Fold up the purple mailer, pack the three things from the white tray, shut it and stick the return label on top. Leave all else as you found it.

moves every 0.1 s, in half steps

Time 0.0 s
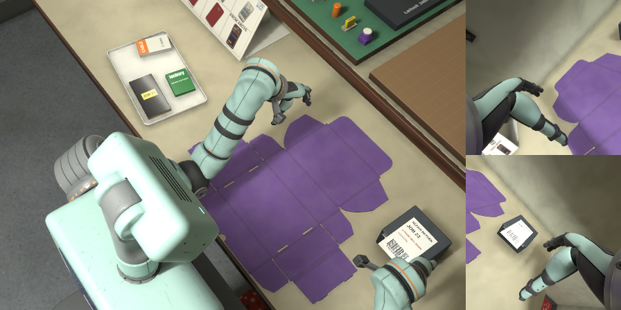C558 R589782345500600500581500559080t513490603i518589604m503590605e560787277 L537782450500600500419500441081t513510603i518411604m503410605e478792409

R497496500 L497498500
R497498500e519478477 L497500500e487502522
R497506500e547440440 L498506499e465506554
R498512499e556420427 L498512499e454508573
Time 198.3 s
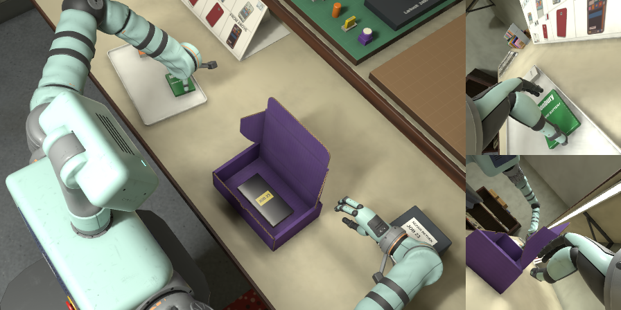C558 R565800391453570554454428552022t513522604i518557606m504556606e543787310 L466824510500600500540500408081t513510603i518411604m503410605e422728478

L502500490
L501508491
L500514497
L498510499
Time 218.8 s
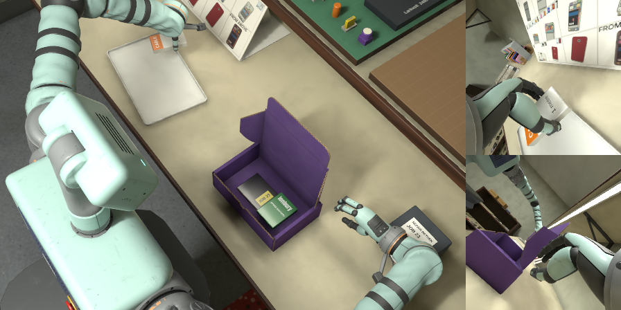C558 R565800391453570554454428552022t513522604i518557606m504556606e543787310 L461809532500600500528500404051t513493604i518430605m503430605e413723478

L557440408500504500500e510462492
L552444402500504500500
L546450396499504502500
L540454391497506500500
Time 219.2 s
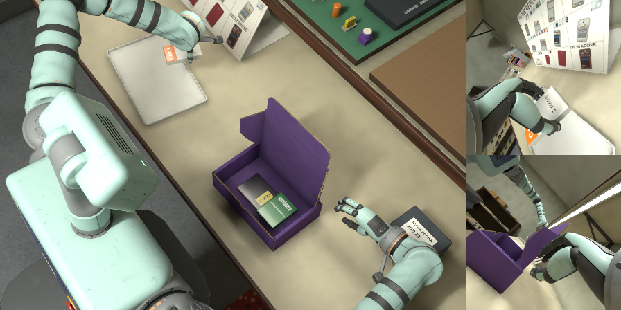C558 R565800391453570554454428552022t513522604i518557606m504556606e543787310 L474796508500600501525501403051t513493604i518430605m503430605e414716476

L535458388497508500500
L532460385499510502500
L530464384499512502500
L528468383497512500500e548466485
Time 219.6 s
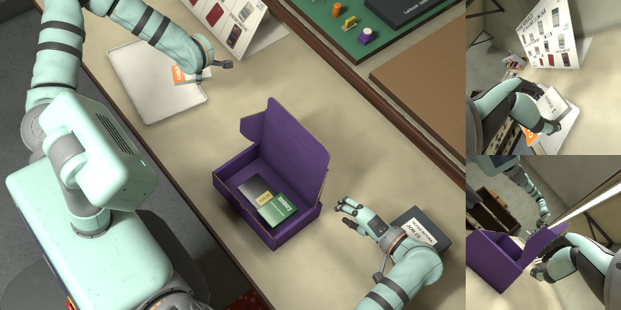C558 R565800391453570554454428552022t513522604i518557606m504556606e543787310 L481788483500600501516501401051t512493604i518430605m503430605e420709474

L530472381497514500500e558464480
L528474380499518502500e566466476
L532478378497520500500e584434449
L533480379497522500500e607394404
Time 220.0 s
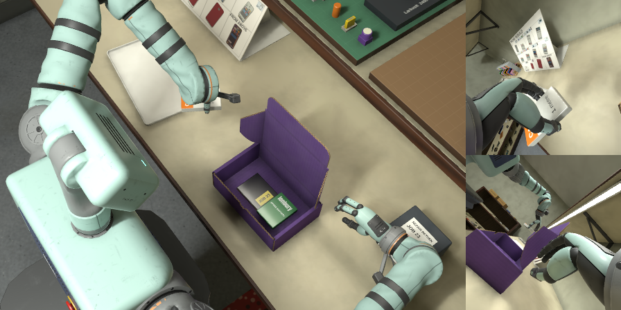C558 R565800391453570554454428552022t513522604i518557606m504556606e543787310 L488783457500600500502500400051t513493604i518430605m503430605e435698467

L536484383499526502500e604394380
L539490386500530500500e590430385
L544502389498534499500e578472410
R494490501497506500500 L551516396497540500500e571504437
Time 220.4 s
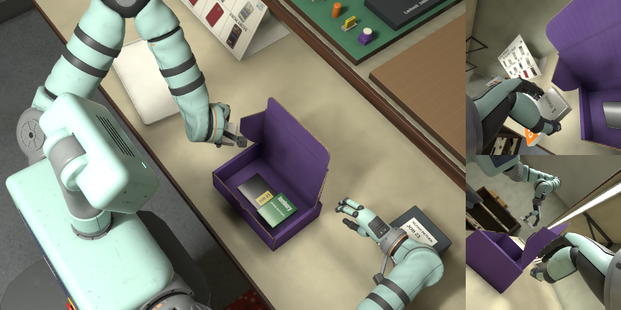C558 R565800390453570554455428553022t513522604i518557606m504556606e543787310 L498783432500600501478501402051t513493604i518430605m503430605e455682443

R483454503487530501500 L559538409497548500500t501487500e571536465
R472416502474556502500 L561558423497554500500
R462398502472568502500 L561578448497558500500
R457394506473570500500e507474427 L557594474497558498500
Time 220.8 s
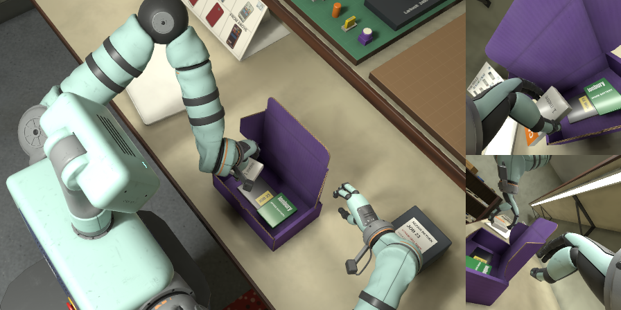C558 R560783391476580555483441579022t513522604i517557606m504556606e541789294 L512797418499600501441500419051t513493605i518430605m503430605e471694438

R456396518474568502500e530446457 L549602500497554498500e527622563
R455400532476566503500e551426497 L539602518498546499500e509626570
R458404549475568504500e564416552 L522582518498526499500e500606552
R464414562475570504500e564406604 L505560506e497580532
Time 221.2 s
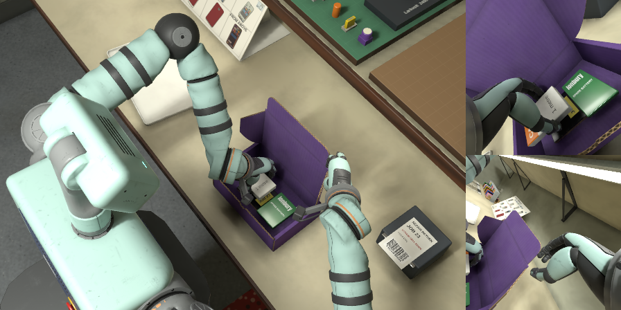C558 R553765397498589545521456587022t513522604i517557606m504556606e551774294 L519815420499600501422499437051t513493605i518430605m503430605e474718449

R467430575473570503500e550396645 L499542502500502497500
R466450586473570503500e524392671 L497532500
R463480594474570502500e493402676 L497522498e499532509
R464502592476562500500e469422659 L497514500498500499500e494528513
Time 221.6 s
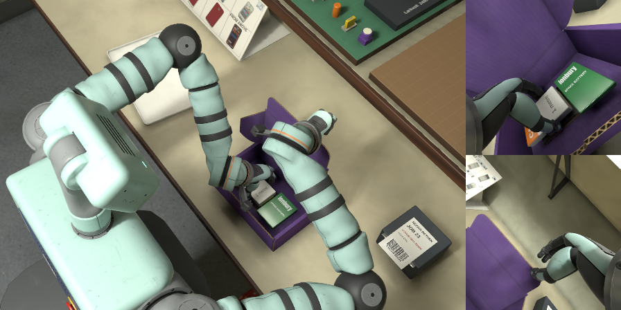C558 R547755415514596523566474571022t513522604i517557606m504556606e557751329 L519824420499600500422500438051t513493605i518430605m503430605e475727451

R476506559486538500500 Le494518508
R489502519
L499496494
hold
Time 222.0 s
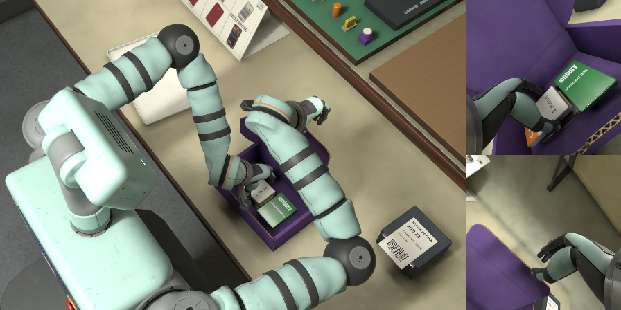C558 R544756423518597514577478560022t513522604i517557606m504556606e553744341 L519824420500600500422500438051t513493605i518430605m503430605e474729452

hold
hold
L496498502
L496498502
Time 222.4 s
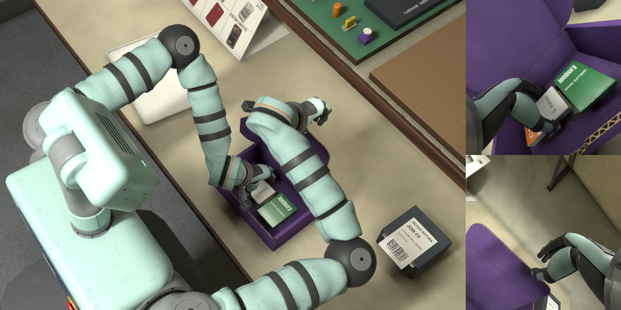C558 R544756422517598514577478560022t513522604i517557606m504556606e553745341 L519825420500600500422500438051t513493605i518430605m503430605e474729452

L497498500
hold
hold
R495512497501500498500t500505500i500494500m500494500 Lt500493500i500504500m500502500
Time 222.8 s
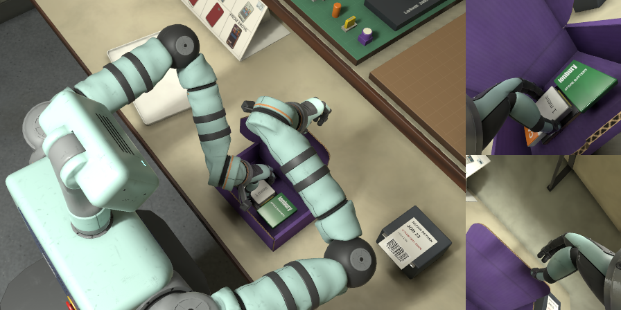C558 R544757422517597514576478560022t513522604i517557606m504556606e553745341 L519825421500600500422500438051t513493605i518430605m503430605e474729453

R493528495502500497500 Lt501500500i500501500m500501500
R495530497i500494500m500494500 Lt500501500i500499500m500499500
R498528496t500504500i500494500m500494500 L498494499t500501500i500498500m500498500
R498520496t500504500i500494500m500494500 L498474499t500501500i500497500m500497500
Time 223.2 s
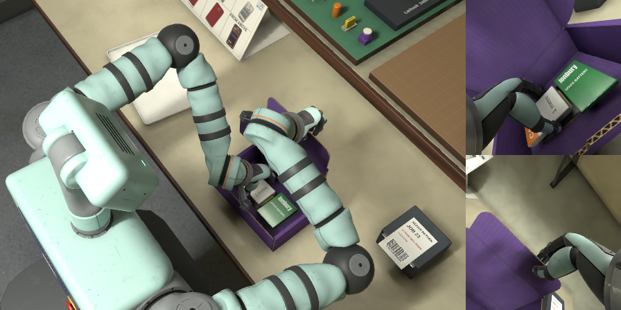C558 R544764422519597515576476560009t513527604i518549606m504549606e553750340 L519824421500600500422500438055t513496605i518428605m503428605e474729453

R497510498t500504500i500494499m500494499 L498454499t500502500i500497500m500497500
R497504498t500505500i500493499m500494499 L498446499t500506500i500493500m500493500
Rt500505500 L498448496t500505500
Rt500501500i500499500m499500500 L498466499t500503500
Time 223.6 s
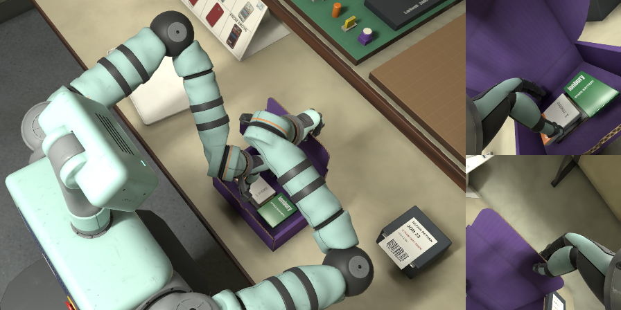C558 R544765422519597515576476560000t513531605i518544606m504544606e553751339 L519813420500600500422500438067t513501605i518422605m503422605e471721453

Rt501512495i499493497m500497498
Rt503523488i499486492m500493495
Rt504530483i498481489m501490494
R498496499t504528485m501490494
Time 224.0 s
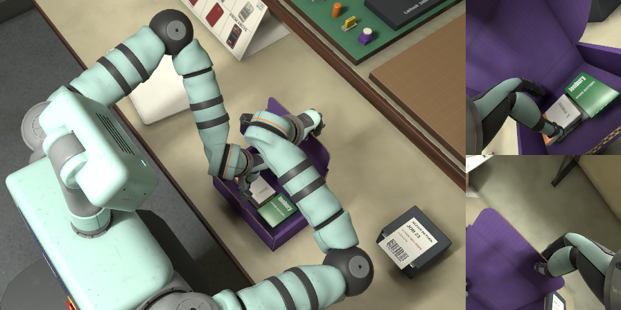C558 R544765422518597515576476560000t513534603i517543605m504544605e553751339 L519813421500600500422500438067t513501605i518421605m503421605e471720454

Rm501489494
R497494498i498481490
R497492498 L498496496
hold
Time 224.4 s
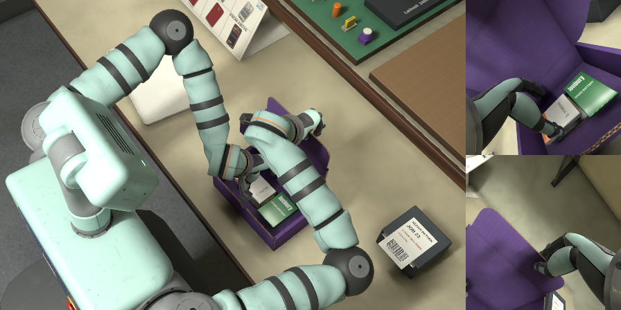C558 R544765422519597515576476560000t513533604i518543605m502543605e553751339 L519813420500600500422500438067t513501605i518421605m503421605e471720453

hold
hold
Le494518513
Le479552534
Le465584546
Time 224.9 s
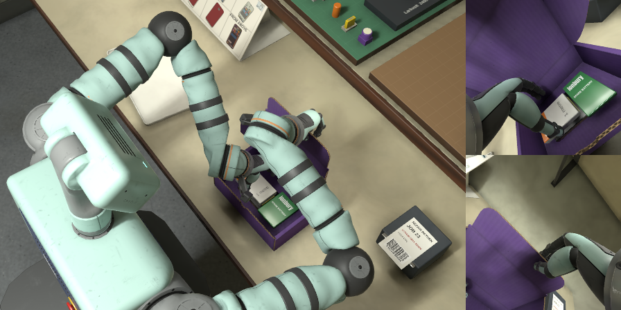C558 R544765422518597515576476560000t513533604i518542605m502543605e553751339 L519813420500600500422500438067t513501605i518421605m503421605e469725457

Le460592543
Le460600533
Le459602523
Le459604513
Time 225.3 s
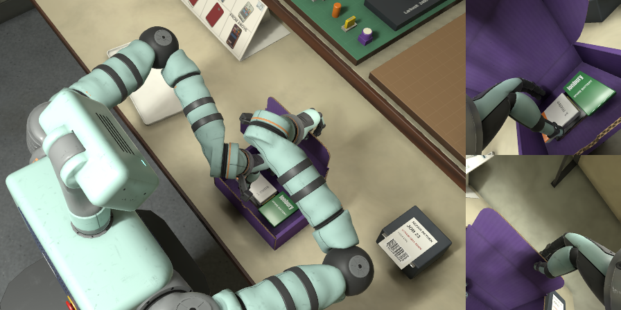C558 R544765422519597515576476560000t513533604i518542605m502543605e553751339 L519813420499600500422499438067t513501605i518421605m503421605e460746464

Le460608501
Le462606491
Le469584485
hold
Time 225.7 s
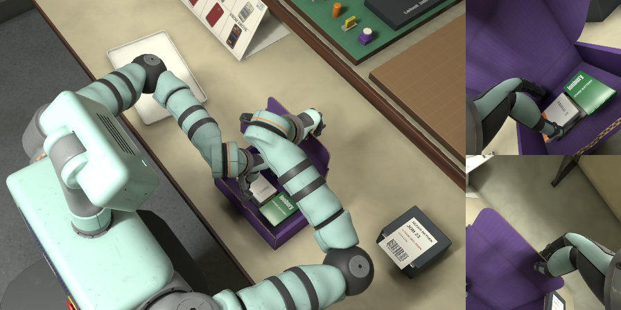C558 R544765422518597515576476560000t513533604i518542605m502543605e553751339 L519813421499600500422499438067t513501605i518421605m503421605e452767463

Rt502527485i498481489
hold
hold
L463470511500520514500t500498499i500506500m500505500
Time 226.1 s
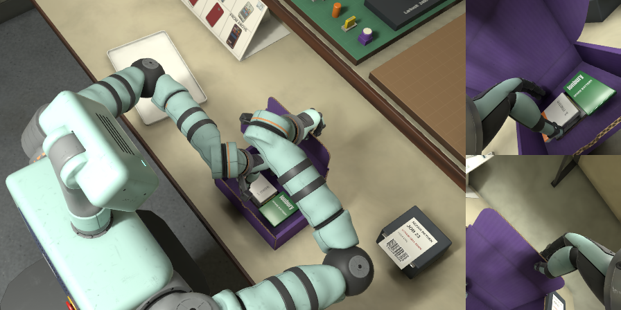C558 R544765422518597515576476560000t512533603i517542605m502543605e553751339 L519813420500600500422500438067t513501605i518421605m503421605e452768463

L428442525498542530500t500492499
L419430529496556537500t500497499i500506500m500505500
L424426528496566534500t500495500i500504500m500505500e435436544
L440418533492572519500t500496500i500504500m500502500e418454537
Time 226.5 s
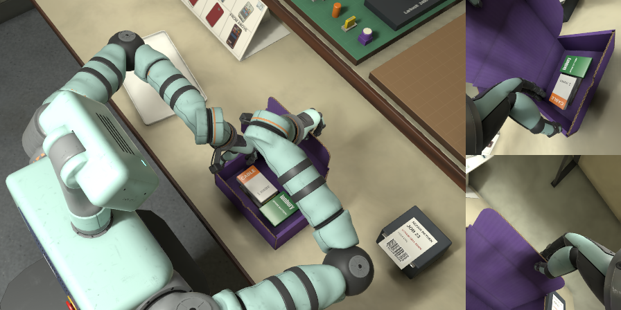C558 R544765422519597515576476560000t512533603i517542605m502543605e553751339 L505801426479598502408481467057t513496604i518427605m503426605e440754474

R501496498 L458414542484574501500t500487500i500509500m500504500e400468530
R515500510499500502500 L474416550479566478500t500496500i500503500m500501500e381488519
R529504521498500503500 L489420558473554459500t500501500i500498500m500501500e373508506
R532508525500500500500 L501434557467542445500i500496500e384532492
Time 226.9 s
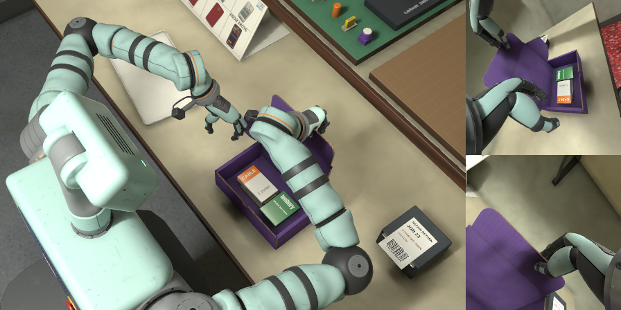C558 R547765424517598514576478561000t512533603i517543605m502543605e553751340 L497782437492600497403493524046t513489604i518432605m503429605e414751478

R528512520507500490500 L512452552466532437500e407562479
R508516503523502470500 L523468548466524434500e441592469
R486520485537502450500t503526487m502488493 L529482542463520435500e477618457
R477526477545500443500t505527486m502489494 L535492537463516435500e510634441
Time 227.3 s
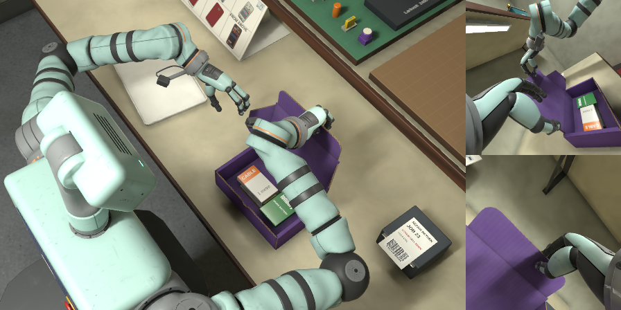C558 R549767426537588528570453554000t512535603i517544605m502544605e553757337 L502774447535588468419545538050t513492604i518430605m503429605e401769472

R476532478542498447500 L540502533461514434500
R485528487525498468500 L545510527461514434500
R496518495 L544514521464514440500
R500512500501500498500 L528510512478508462500
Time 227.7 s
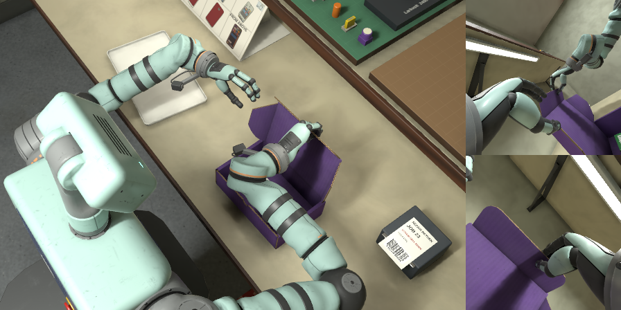C558 R547769424557569545554427542000t513537602i517546606m506546606e552763333 L511774452562556445451583528050t513492604i518430605m503429605e414794456

hold
hold
hold
R491514491511498488500 L500496497500500500500
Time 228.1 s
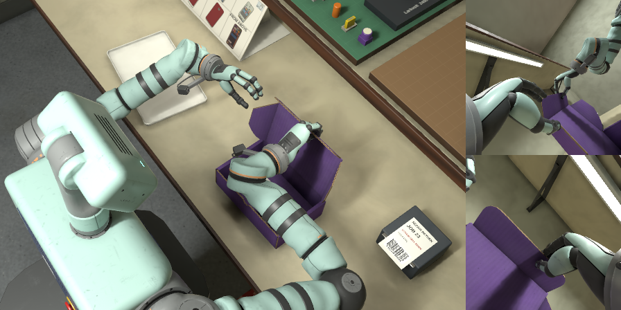C558 R547769424558568545553427542000t513537602i517546606m506546606e552764333 L513775453566545440461589523050t513492604i518430605m503429605e416796454

R488522486521498473500
R488532486530500460500e490528493
R489538488538500453500e486532500
R490540490539500452500e479536505 L501498498
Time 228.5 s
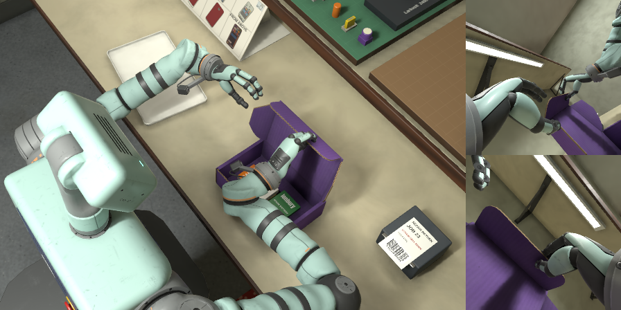C558 R544773422573537557529407523000t513537602i517546606m506546606e550769332 L513775453566545440461589523050t513492604i518430605m503429605e416796454

R493538493535500454500e476538510
R495532494522498472500e481528506
R496526495
R491502491499500502500
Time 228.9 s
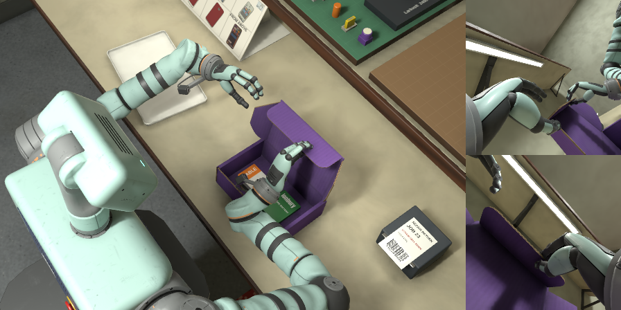C558 R544779421578509562507400506000t513536603i517545606m506546606e546775333 L513775453566545440461589523050t513492604i518430605m503429605e416796454

R486480488494500508500
R486468485481500523500t503526485i499480490m498488494
R486464485468500541500e516480487
R488464486461500548500e512482494
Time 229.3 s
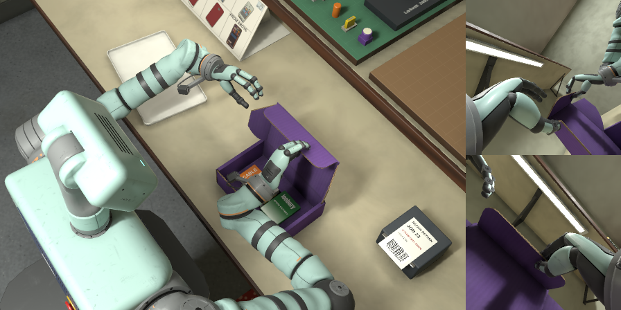C558 R541774419575531559525405519000t512536603i517545605m501545606e548773331 L513775453566545440461589523050t513492604i518430605m503429605e416796454

R488466489462500547500e504494501
R493478493478500528500
R496492495
hold
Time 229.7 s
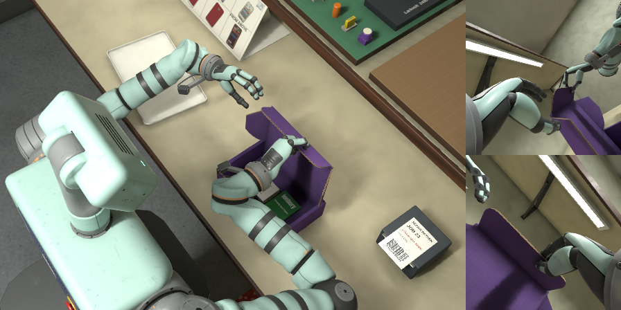C558 R539770418565557551545418536000t512535603i517545605m501545606e549772331 L513775453566545440461589523050t513492604i518430605m503429605e416796454

R500498497500500500500
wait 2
Rt504527484
hold
R501500498
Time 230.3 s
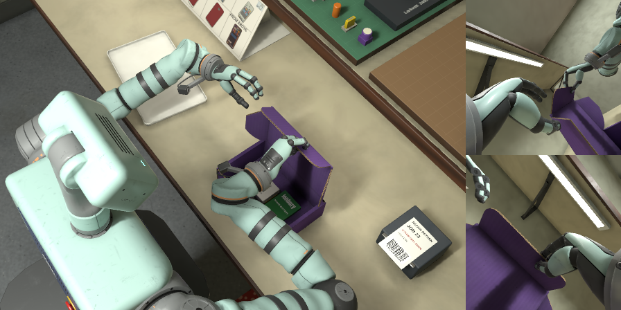C558 R539770418565557551544418536000t512535603i517545605m501545606e549772331 L513775453566545440461589523050t513492604i518430605m503429605e416796454

R502502497
Rt503527484m503488493
hold
Rm502489494
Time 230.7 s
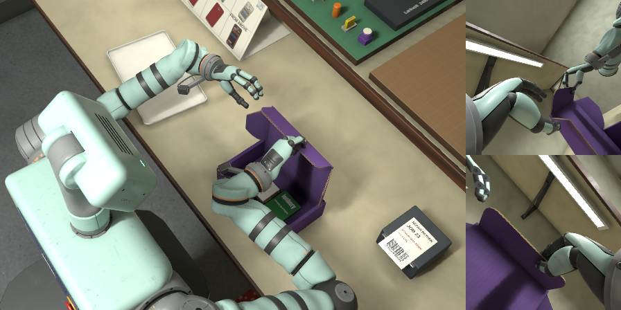C558 R539770417565557551544418536000t513535603i517545605m508545606e549772330 L513775453566545440461589523050t513492604i518430605m503429605e416796454

Rm497492496
Rt501521490i499485493m497494497 Li500499500
Rt500507497i500495498m500498499 L501496498
Rt500499500i499500500m502500500 L503496500
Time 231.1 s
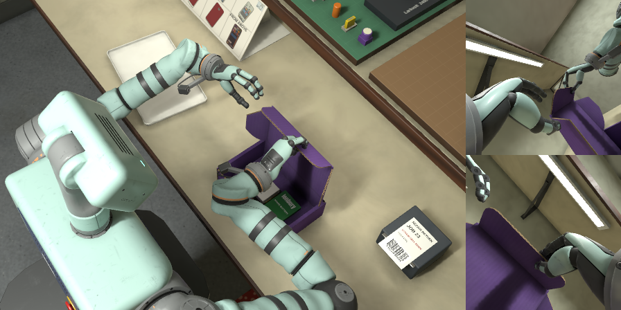C558 R539770417565557551544418535000t513535603i519545606m505546606e549772330 L514775453566545440461589523051t513492604i518429605m503429605e416796454

Rt500499500i499501500m502501500 L503498500
R497496498t500498500i499501500m501501500
R490486490t500498500i500502500m501502500 L501496498499500502500
R481474482500502500500t500494500i500507499m501505499 L503496500
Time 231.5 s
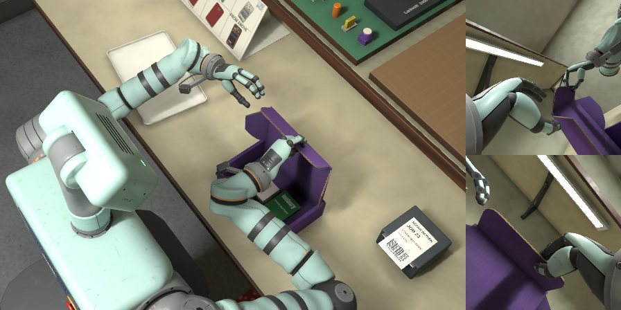C558 R538769416565557550545418536003t513532603i517547606m507548606e549773330 L514775454566545440460589522051t513492604i518429605m503429605e417796454

R477468477500504500500t500487501i500513500m500510500
R479468478495502504500t500483501i500515500m499514500 L502496497
R493470485467490519500t500481501i500518501m499514500e505486506
R507474493437476534500t500485500i500515500m498513499e517462507 L503496500
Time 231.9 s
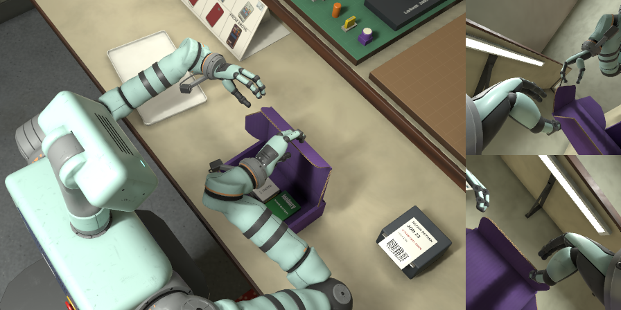C558 R535764413560567545549426545032t513517605i518561606m507561606e547774332 L515775454566545440460589523051t513492604i518429605m503429605e417796454

R515474493424466539500m498510499e522448511 L503496500499502502500
R517474490422460541500e525436513 L503498500
R523476484426458543500m498503500e528426505 L503498500
R532478479432452545500e524428497 L503496500
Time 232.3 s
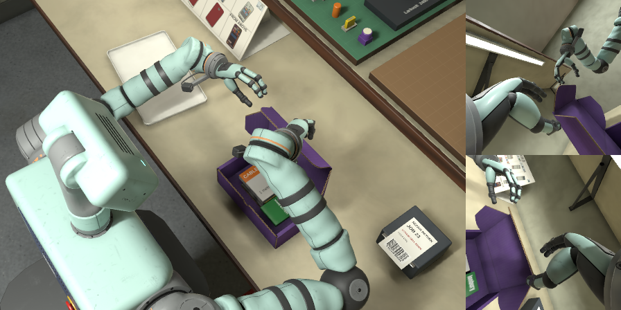C558 R539759410522598502541489591051t513508604i518571606m504571605e553760334 L516775454565545439460589522051t513492604i518429605m503429605e418795455

R549482468447444548500e516464484
R564492462468438549500e506506477 L502496497
R569510458512440542500e489572468
R568528459552452534500e462628464 L504496498499500502500
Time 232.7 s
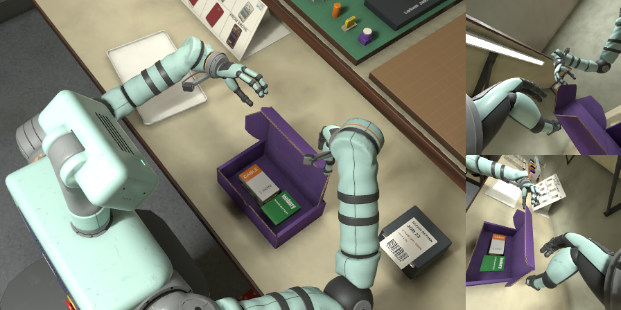C558 R552759402490599498497502600051t513508604i518571606m504571605e554762329 L516775454565545439460589522051t513492604i518429605m503429605e419795455

R554538465572468526500e432648474
R537542472580480522500e410640493 L501496498
R522546479584486520500e396622505 L500498500
R513548485584488520500e403594498 L500498500
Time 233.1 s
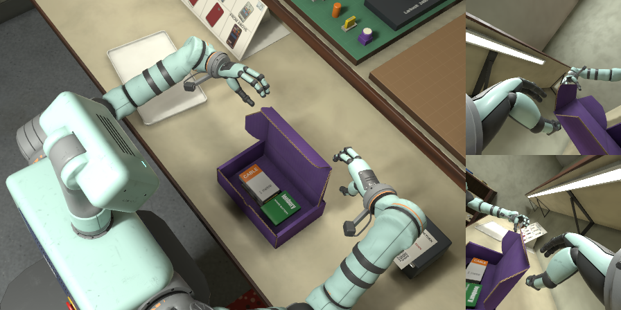C558 R560768398470579553486442580051t513508604i518571606m504571605e536792326 L517775454565545438459589522051t513492604i518429605m503429605e419795455

R505548489584488520500e422568482 L502496501
R501544491578488518500e446546479
R502526494548494512500e472522490 L501498498
R500508497e491506499
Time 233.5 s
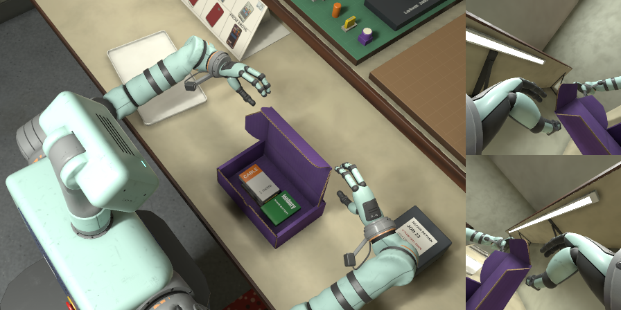C558 R560775398458544579491411545051t513508604i518571606m504571605e524802322 L518775455565545438459589522051t513492604i518429605m503429605e420794455

R496498499503500500500
hold
hold
R500498497
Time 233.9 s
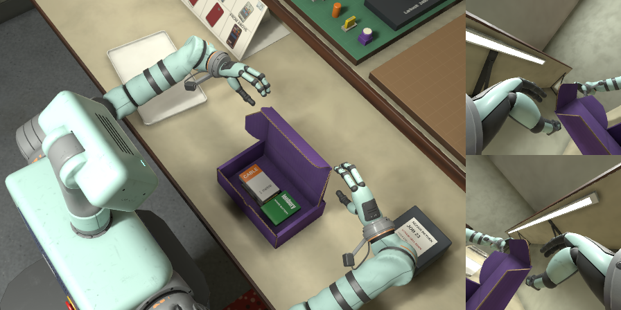C558 R560775398458544580491411545051t513508604i518571606m504571605e523803322 L517775455565545438459589522051t513492604i518429605m503429605e420794455

L500496497
hold
L500496497
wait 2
R489500509500498497500t500502500m500499500e505498496 L505500486500502500500t500497500i500502500m500501500
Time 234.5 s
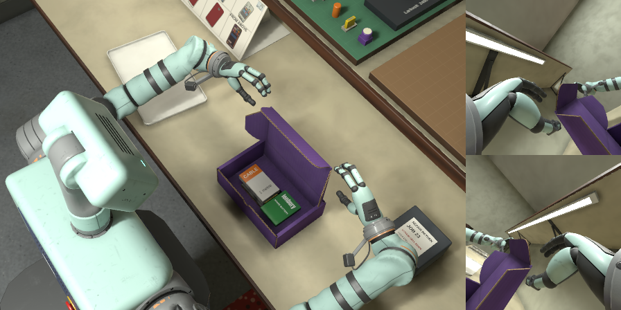C558 R560775398458544579490411545051t513508604i518571606m504571605e523803322 L518775454565545438459589522051t513492604i518429605m503429605e420794455

R478502521501496496500t500507500i500497500m500498500e505500493 L511502474501504498500t500492500i500505500m500502500
R474504523502496497500t500502500i500499500e502500494 L513504470502504497500t500497500i500502500m500501500
R475504522502496497500t500505500i500498500e502500494 L513504470503504495500t500501500m500501500
R475502522503498495500t500498500e503498495 L513502470503504495500t500503500
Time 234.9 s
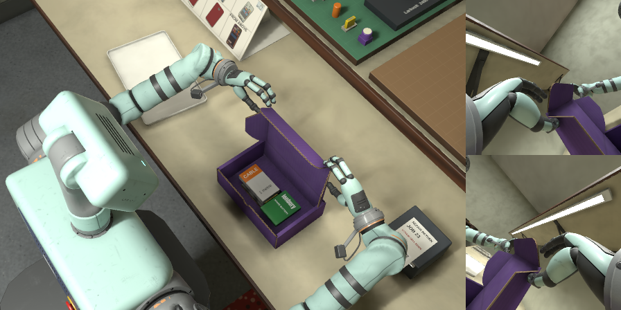C558 R555776404457545579486411543045t512511604i518570606m504569605e524803321 L521776448564544437462589525046t513489604i518431605m503430605e423796453

R475504519505496493500e503500495 L508504471506504495500t500502500
R465506497512488479500e499502494 L486508468516510484500
R457510477520482468500 L466512464527518472500
R456514469521482466500 L458514466527518468500
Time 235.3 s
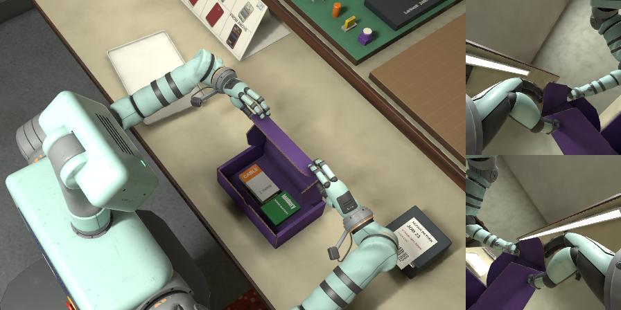C558 R547779402458544579467411532047t512510604i518569606m504569605e523803319 L517779442565544438479589541047t512490604i518431605m503430605e423798451

R457518470522484469500 L460518467525516471500
R461520472518484471500 L463520469523516474500
R464522475514484473500t501499501 L465522473521516478500
R477514484510490482500 L478514482514510488500
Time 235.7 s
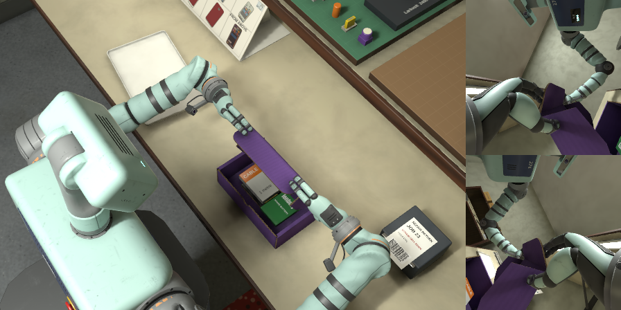C558 R540783397459543580448417518048t512509604i517570606m504569605e520806315 L510783436566542438498584555048t512491604i518431605m503430605e420801448

R492504494i500499500 L493504493505504496500
Lt501500501
Rt501504500i500497500m500498500
R497500498501498498500t501507499i500496499m500497499 L498500496501502498500
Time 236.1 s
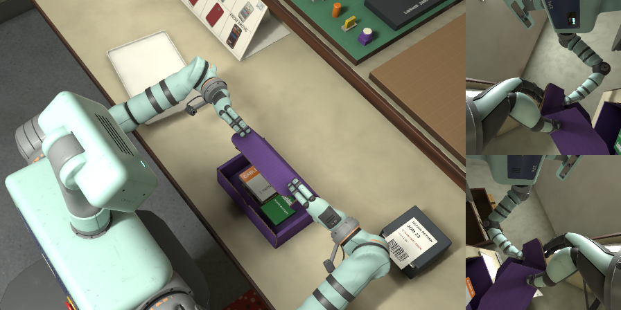C558 R539783396459543580445418516047t513509605i517569606m504569605e520806315 L509783436566543438500582557048t513491605i518431605m503430605e420801448

R484512489505492486500 L485512487513508492500
R471526479508486474500t500507499i500496499 L473526476523514484500t500497500i500502500m500501500
R468532475510482468500t501507499i500495500m500498500 L468532473527516482500t500492499i500506500m500503500
R469534478509482467500i500495500m500497500 L470534474529516484500t501486498i499510499m500505499
